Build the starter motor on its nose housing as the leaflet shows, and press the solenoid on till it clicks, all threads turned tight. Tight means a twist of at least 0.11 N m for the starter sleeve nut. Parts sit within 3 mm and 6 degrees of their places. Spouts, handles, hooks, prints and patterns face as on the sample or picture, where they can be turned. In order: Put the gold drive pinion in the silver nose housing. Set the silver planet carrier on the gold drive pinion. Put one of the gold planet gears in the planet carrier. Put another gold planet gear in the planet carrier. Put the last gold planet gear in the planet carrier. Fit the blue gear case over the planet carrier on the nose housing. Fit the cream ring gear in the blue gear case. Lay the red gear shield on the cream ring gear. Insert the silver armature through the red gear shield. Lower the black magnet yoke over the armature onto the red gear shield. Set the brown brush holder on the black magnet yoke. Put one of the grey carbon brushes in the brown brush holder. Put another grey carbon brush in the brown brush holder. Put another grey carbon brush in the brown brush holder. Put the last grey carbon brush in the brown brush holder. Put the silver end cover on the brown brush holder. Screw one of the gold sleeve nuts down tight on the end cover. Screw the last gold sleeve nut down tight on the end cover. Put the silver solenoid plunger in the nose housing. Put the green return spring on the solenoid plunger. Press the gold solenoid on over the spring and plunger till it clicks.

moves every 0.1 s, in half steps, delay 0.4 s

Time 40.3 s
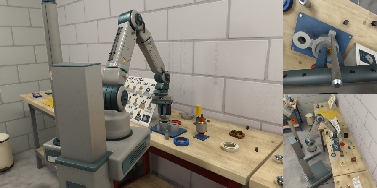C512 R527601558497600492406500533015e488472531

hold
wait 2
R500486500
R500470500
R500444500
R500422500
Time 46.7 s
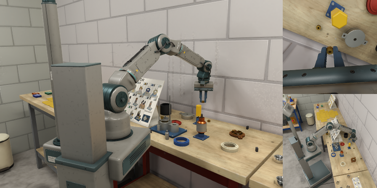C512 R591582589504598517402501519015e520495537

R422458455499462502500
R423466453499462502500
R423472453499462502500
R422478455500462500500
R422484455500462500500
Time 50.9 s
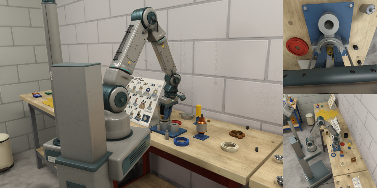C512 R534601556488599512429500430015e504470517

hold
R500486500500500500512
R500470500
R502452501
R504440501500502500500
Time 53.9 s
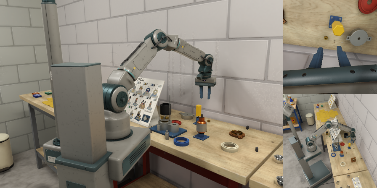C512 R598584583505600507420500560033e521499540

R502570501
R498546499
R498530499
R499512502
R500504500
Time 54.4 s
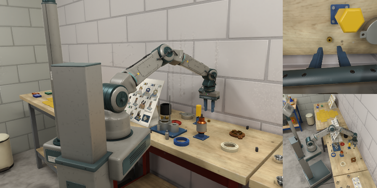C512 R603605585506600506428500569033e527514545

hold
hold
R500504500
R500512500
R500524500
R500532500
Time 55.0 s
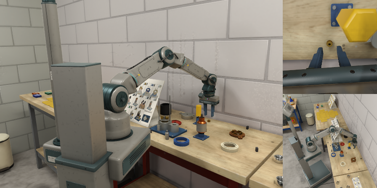C512 R603610585506600506427500569033e528516546

R501532498
R501526498
R498518499
R500510500
R500504500
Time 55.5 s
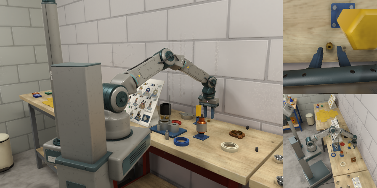C512 R603616585506600506427500569033e529519546

hold
hold
hold
R500498500500502500467
hold
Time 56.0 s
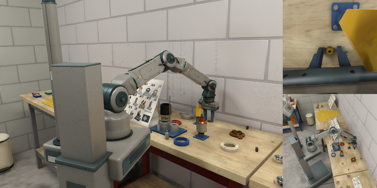C512 R603619585506600506427500569033e529521546

hold
R500500500
R500494500
R500482500
R500458500
R500432500
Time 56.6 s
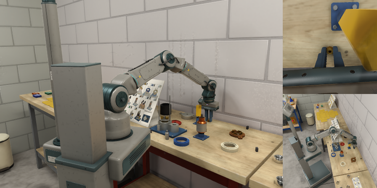C512 R603618585506600506428500569015e529521547

R500414500
R500404500
R491402496500498500500
R474408492500494500500
R453418488500490500500e450428488
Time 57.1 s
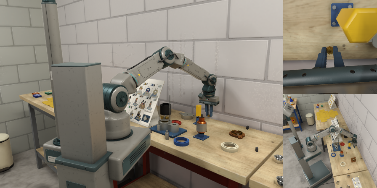C512 R603605585506600506428500569015e527514545

R433428481500486500500
R417434476497484501500
R411440471497482501500
R408446472499482502500
R406452471499482502500
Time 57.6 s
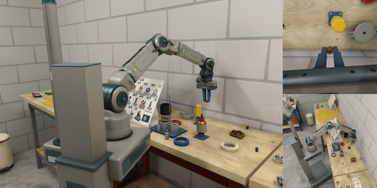C512 R592581581506600507422500563015e516495541

R405456470500482500500
R402460470500480500500
R400462469499480502500
R400466469499480502500
R397476470499480502500
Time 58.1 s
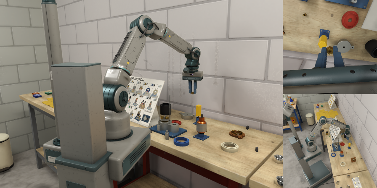C512 R567567574505600508413500549015e498475529

R397486470499480502500
R410502473499482502500
R430524479500486500500
R456554487500492500500
R480580494499496502500
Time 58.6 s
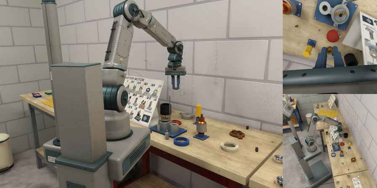C512 R540561565503600508405500532015e482462512

R496596499
R500602500
R499594497
R501578498e524528550
R502556501
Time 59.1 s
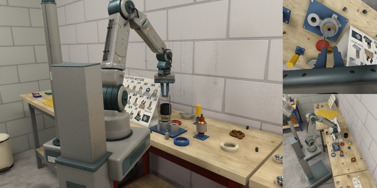C512 R532580563502600508404499527015e481462513

R500536500
R499520497
hold
hold
hold
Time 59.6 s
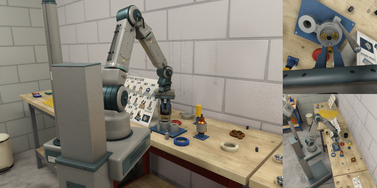C512 R532596563502600508404500527015e488469525

R499502502
R499506502
R499508502
R500508500
R500510500
R500510500
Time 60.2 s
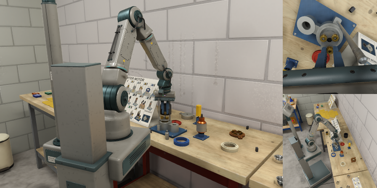C512 R532597563502600508404500527015e488469526

R500510500
R500510500
R500508500
R500508500
R500508500
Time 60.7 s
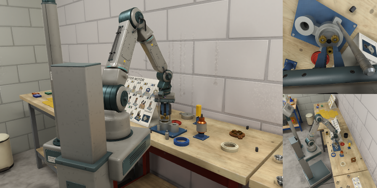C512 R532599563502600508404500527015e490470527

hold
hold
R500502500500500500510
R500502500500500500506
hold
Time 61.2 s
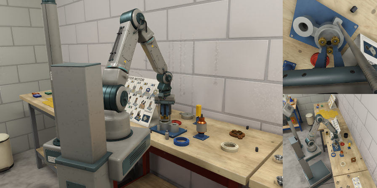C512 R532601563502600508404500527015e491471528

hold
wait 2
R500488500500500500540
R500470500500500500540
R500444500500500500540
R500422500500500500537
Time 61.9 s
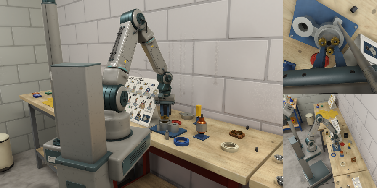C512 R532602563502600508404500527021e491471528

R501406498
R502396497
R502394489
R506398477
R514418454497498501500
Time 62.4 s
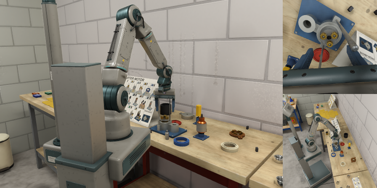C512 R532586563502600509404500527094e484465519

R521446430494496501500
R526484411494496501500
R527516402494496501500
R526540404494496501500
R525556409494496501500
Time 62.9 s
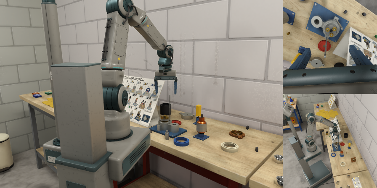C512 R534563556502600507404500526094e478458500

R524568417
R522574424497496501500
R520582431496496499500
R517590442496498499500
R513594456497498501500e569532556
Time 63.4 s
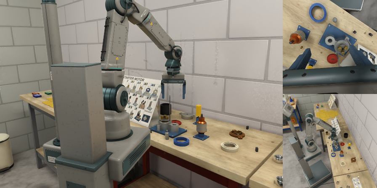C512 R541573529500600503403500523094e481458498

R510592463
R506580477
R502566487498500499500
R501546496
R500528500
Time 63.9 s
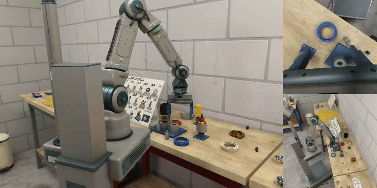C512 R545594516500600501402500520094e497465510

R500512500
hold
hold
R500506500
R501516498
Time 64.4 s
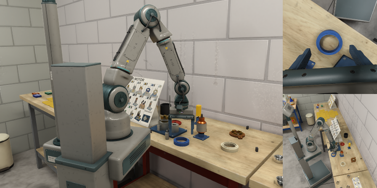C512 R546608513500600500402500520094e507470513

R501528498
R501538498
R501538498
R501532498
R500522500
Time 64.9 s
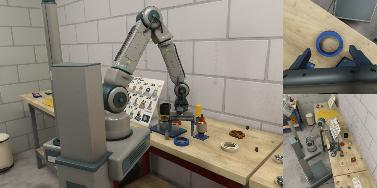C512 R546612513500600500402500520094e510472513

R499512502
R500506500
hold
hold
hold
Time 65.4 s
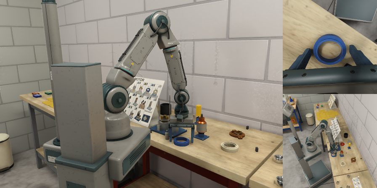C512 R546619513500600500402500520094e518477513

R500500500500500500460
R500500500500500500460
R500500500500500500460
R500498500500500500490
R500496500500500500490
R500488500500500500490
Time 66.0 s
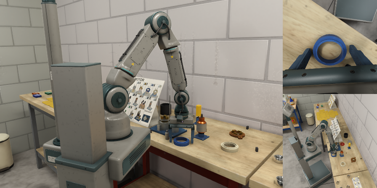C512 R546619513500600500402500520077e518477513

R499472502
R498446503
R497422505
R496404514
R493396522
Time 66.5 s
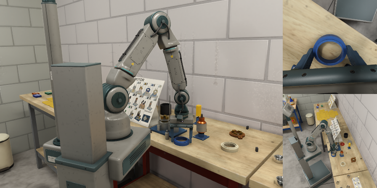C512 R546616513500600500402500520077e515475513

R490396532499498502500
R489400538
R486404546500498500500
R481406553500498500500
R480410559500496500500
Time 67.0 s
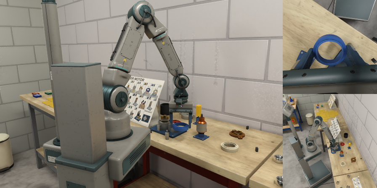C512 R545591518500600500402500520077e493463508

R480416566
R478422572500498500500
R474428579500496500500
R472442585
R471464586500496500500
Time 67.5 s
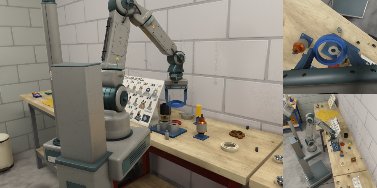C512 R540567532500600500402500517077e478457496

R475502577
R479536563502496501500
R487572542
R493596522e512520568
R498610506
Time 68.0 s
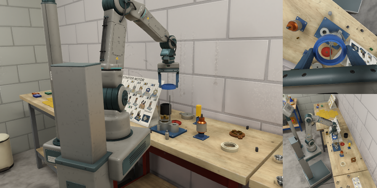C512 R533555551501600500401501514077e476457499

R499610502
R501606498
R499600497
R499584497
R500566500
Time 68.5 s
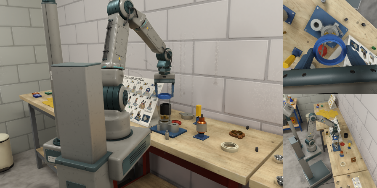C512 R531580559500600500401500513077e481463517

R500544500
R498528499
R498512499
hold
hold
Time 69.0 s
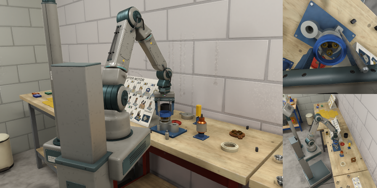C512 R531600559500600500401500513077e489471529

hold
R500504500
R500508500
R500510500
R500510500
R501510498
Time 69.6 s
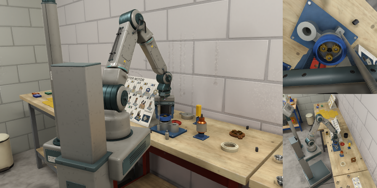C512 R531602559500600500401500513077e489472530

R501510498
R500508500
R500508500
hold
R500502500
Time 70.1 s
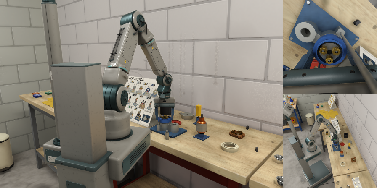C512 R531605559500600500401500513077e491473532

hold
hold
R500502500500500500510
R500502500500500500507
hold
hold
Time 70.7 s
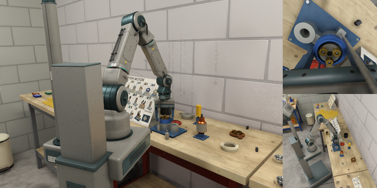C512 R531606559500600500401500513080e492474532

hold
hold
R500486500500500500510
R500468500
R500440500
R500418500
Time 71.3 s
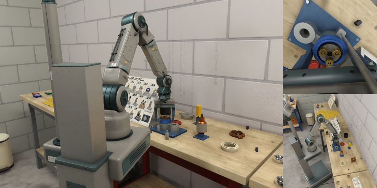C512 R531607559500600500401500513084e492474532

R500400500
R500392500
R500388500
R504390498
R518406483
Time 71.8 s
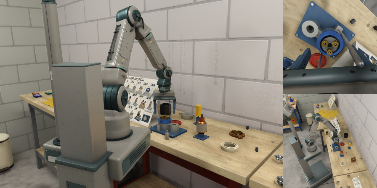C512 R531587559500600501401500513094e484466522

R535428466
R557458447499502502500
R573484431
R580508424500502500500e523506508
R581520422
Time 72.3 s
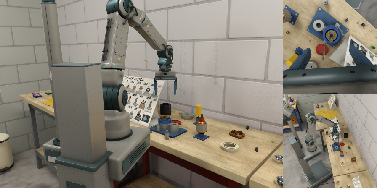C512 R536562554500600501401500513094e478459505

R579528425498502499500
R579532425498504499500
R579538425
R576542426500502500500
R575544428500502500500
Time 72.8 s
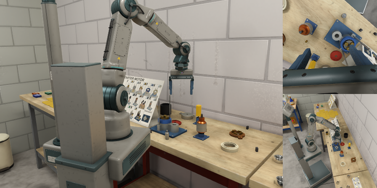C512 R557566534500600500401500516094e486461507

R574548429
R571552430501502498500
R570554431
R569558433498502499500
R567564436498502499500
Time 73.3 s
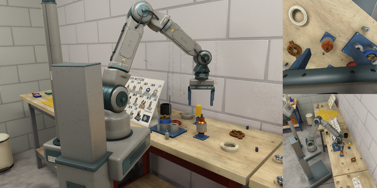C512 R575576517499600500402499517094e503468511

R561572442e577556494
R552574448501502498500e570556492
R537570462
R526560476
R512544489
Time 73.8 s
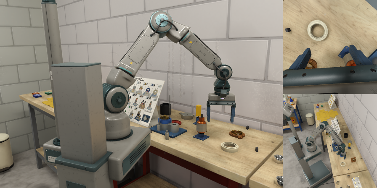C512 R593593499500600500402500519094e524480510

R503528495500502500500
R500514500
hold
hold
hold
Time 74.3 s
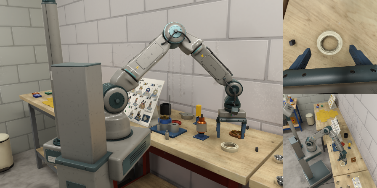C512 R599607493500600500402500520094e535490509

R500506500
R500516500
R500530500
R500538500
R500538500
R499534502
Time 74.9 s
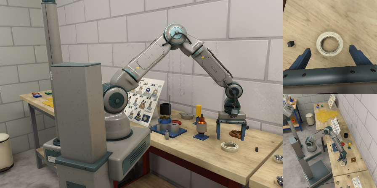C512 R599609493500600500402500520094e536491509

R502522501
R500514500
R500506500
hold
hold
